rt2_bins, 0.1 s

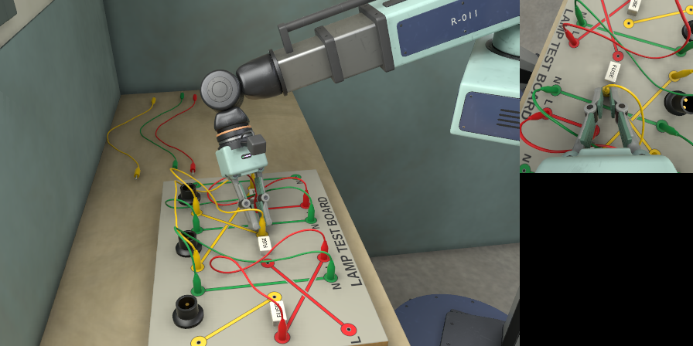R 414 389 25, -46 35 -81, 60 80 0, 11. Base. Camera 119 967 528, 38 -76 -53, -90 -44 -2

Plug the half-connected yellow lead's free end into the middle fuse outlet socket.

0 128 128 128 128 128 128 255 128 128 128
